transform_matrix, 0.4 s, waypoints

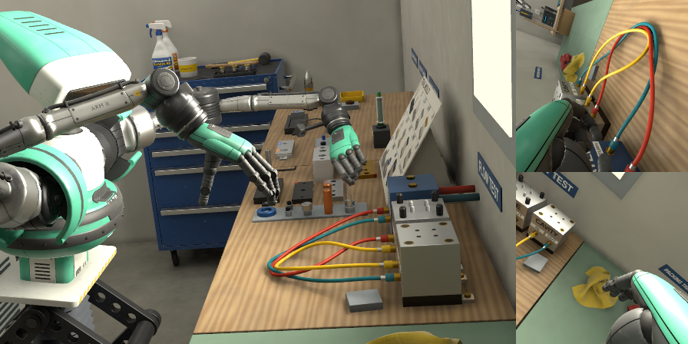R 437 -263 1143, 0 0 -100, 100 0 0, 96, tips 15 -12 123, 21 106 124, 4 106 125, -13 107 122, -28 104 102. L 631 296 974, 44 -10 -89, 19 98 -1, 8, tips 18 -31 106, 18 -64 108, 6 -44 74, -10 -40 66, -21 -39 59. Base. Camera 646 -1456 1537, -14 95 -28, 99 11 -10
right matrix: 0.000 1.000 -0.001 0.437 1.000 0.000 0.001 -0.263 0.001 -0.001 -1.000 1.143; gripper: 0.096; thumb: 0.015 -0.012 0.123; index: 0.021 0.106 0.124; middle: 0.004 0.106 0.125; ring: -0.013 0.107 0.122; little: -0.028 0.104 0.102
left matrix: -0.878 0.191 0.438 0.631 0.165 0.981 -0.098 0.296 -0.449 -0.014 -0.894 0.974; gripper: 0.008; thumb: 0.018 -0.031 0.106; index: 0.018 -0.064 0.108; middle: 0.006 -0.044 0.074; ring: -0.010 -0.040 0.066; little: -0.021 -0.039 0.059
base: 0.000 0.000 0.000

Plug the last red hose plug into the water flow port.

right matrix: 0.000 1.000 0.000 0.437 1.000 0.000 0.000 -0.263 0.000 0.000 -1.000 1.143
left matrix: -0.881 0.194 0.432 0.578 0.165 0.981 -0.103 0.297 -0.444 -0.020 -0.896 1.033; index: 0.017 -0.065 0.108; middle: 0.006 -0.044 0.073; ring: -0.010 -0.041 0.065
base: 0.001 0.000 -0.001
